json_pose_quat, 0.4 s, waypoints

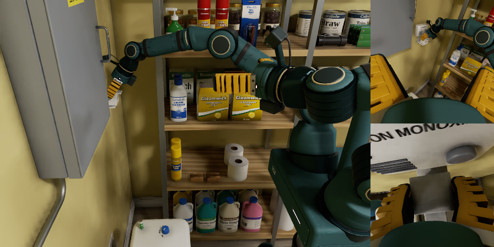R 778 -420 1113, 58 -1 -82, -1 -100 0, 50. L 389 119 1359, 56 -82 -8, -82 -56 7, 87. Camera 515 687 1546, -3 -88 -47, -100 3 0
{"right": {"position": [0.778, -0.420, 1.113], "rotation": [0.002, 0.953, -0.006, 0.303], "gripper": 0.050}, "left": {"position": [0.389, 0.119, 1.359], "rotation": [0.337, 0.662, -0.323, 0.587], "gripper": 0.087}}

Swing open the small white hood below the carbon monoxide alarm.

{"right": {"position": [0.738, -0.419, 1.103], "rotation": [0.003, 0.954, -0.004, 0.300], "gripper": 0.040}, "left": {"position": [0.388, 0.118, 1.359]}}
